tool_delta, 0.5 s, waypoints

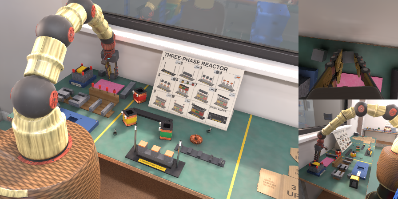R -173 848 1515, 6 96 26, 96 1 -26, 29. Base. Camera 878, 3 56 83, 100 -6 0

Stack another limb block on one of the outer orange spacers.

R484520423498497515471 B500500500
